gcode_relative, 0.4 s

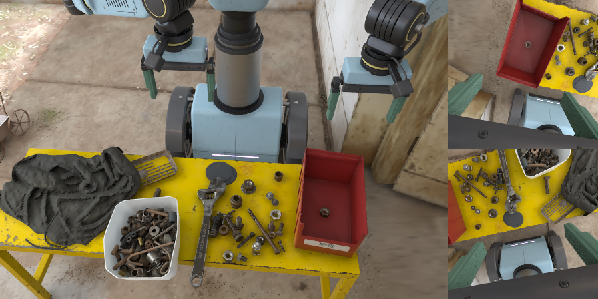R 501 -87 366, 0 0 -100, 0 -100 0, 110. L 512 280 342, 0 0 -100, 0 -100 0, 110. Camera 1082 63 853, -66 -7 -75, -9 100 -2

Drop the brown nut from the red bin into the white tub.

T1 G91 G1 X-5.7 Y-24.8 Z7.1
T2 G91 G1 X5.3 Y-2.6 Z-27.0 A0.0 B0.0 C0.0 S89.0
